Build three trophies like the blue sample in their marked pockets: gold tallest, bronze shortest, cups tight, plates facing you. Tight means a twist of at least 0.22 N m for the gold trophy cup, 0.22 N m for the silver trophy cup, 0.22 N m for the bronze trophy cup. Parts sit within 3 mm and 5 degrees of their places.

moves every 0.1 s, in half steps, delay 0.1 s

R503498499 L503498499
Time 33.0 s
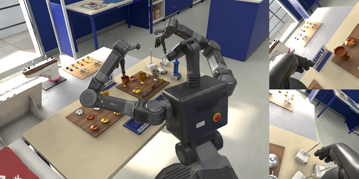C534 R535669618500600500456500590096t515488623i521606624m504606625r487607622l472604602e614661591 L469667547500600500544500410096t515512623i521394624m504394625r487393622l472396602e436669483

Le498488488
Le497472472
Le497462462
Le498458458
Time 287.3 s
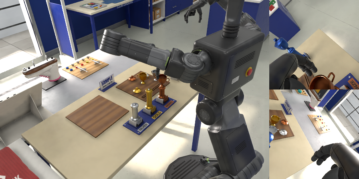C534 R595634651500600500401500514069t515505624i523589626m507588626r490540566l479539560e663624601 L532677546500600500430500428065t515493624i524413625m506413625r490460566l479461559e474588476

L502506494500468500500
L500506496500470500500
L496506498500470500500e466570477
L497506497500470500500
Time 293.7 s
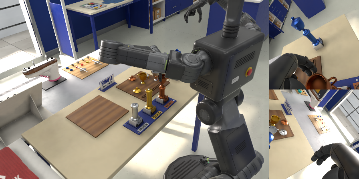C534 R595634651500600500401500514069t515505624i523589626m507588626r490540566l479539560e663624601 L532679545500600500466500406065t515493625i524414625m507413626r490459566l479461560e469602472

L501510498t500489500i500512500m500512500
L501502498500500500500t500490500i500505500m500506500
Lt500495499m500503499r500500499l500500499
Lt501486498i499505499m500506498r500500497l501500497
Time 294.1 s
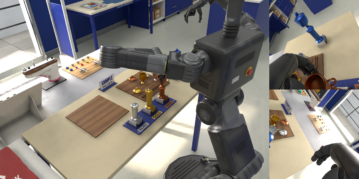C534 R595634652500600500401500514069t515505624i523589626m507588626r490540566l479539560e663624601 L532681545500600500471500404048t515486625i524423626m507423626r490459566l479461560e469605472

L500500496500504500500t502477495i499510498m499511496
L500502496500526500500t503465490i498517496m499517494r500500497l501500497
L500502496498554499500t503461488i498519496m499519494r500500497l501500497
L500500496498560499500t503459486i498522494m500522493r500500497e521426527
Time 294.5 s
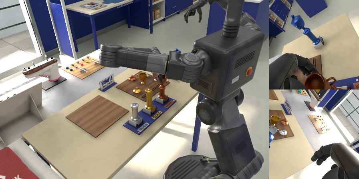C534 R595634651500600500401500514069t515505624i523589626m507588626r490540566l479539560e663624601 L532681545500600500459500409046t515484624i523424625m506423625r490460563l479461556e469604472

L498500499500552500500r500500497l500500498
L498500499502544501500r500500497l500500498e507488514
L498500499500548500500i498522495l500499498e487546494
L497500497500558500500r500499497l500499498
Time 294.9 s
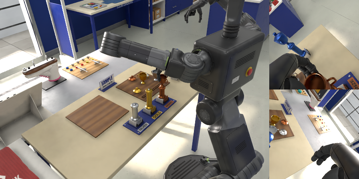C534 R595634652500600500401500514069t515505624i523589626m507588626r490540566l479539560e663624601 L532681545500600500429500429045t516484624i524425625m506424625r491460559l479461554e472594476

L497500497500568500500
L499500497500572500500
L501500498500574500500t502460487m499521493r499499499l500499499
L501500498500574500500e515526552
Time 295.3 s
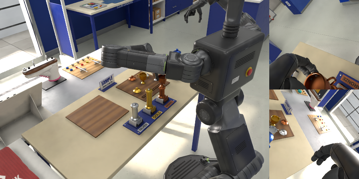C534 R595634651500600500401500514069t515505624i523589626m507588626r490540566l479539560e663624601 L532681545500600500405500469045t517484624i524424625m506424625r491459557l479460552e470607477

L499500497499574502500t500461488i497521495m499520494r499499499
L499500497499574502500
L499500497499576502500e526512566
L499500497499576502500
